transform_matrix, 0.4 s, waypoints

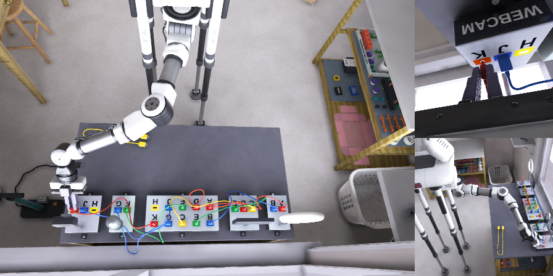R 841 -433 853, 67 -4 -74, 7 100 1, 11. Base. Camera 1049 -52 1980, -38 13 -92, 8 99 10
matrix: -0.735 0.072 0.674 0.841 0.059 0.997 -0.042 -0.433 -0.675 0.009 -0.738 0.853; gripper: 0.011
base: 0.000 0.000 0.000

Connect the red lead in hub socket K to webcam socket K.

matrix: -0.738 0.072 0.671 0.840 0.059 0.997 -0.041 -0.433 -0.672 0.010 -0.741 0.831; gripper: 0.000
